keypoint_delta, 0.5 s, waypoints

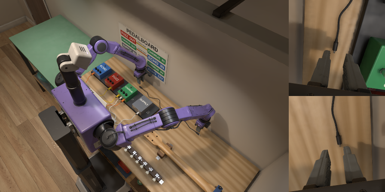R 359 1275 686, 0 100 0, 72 0 69, 26. L -37 1274 1101, -1 100 0, -72 0 -69, 26. Base. Camera 2214, 0 80 60, 100 1 0

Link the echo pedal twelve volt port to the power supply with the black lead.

R499577509501501501501501501 L500579503503499499504499499 B500500500
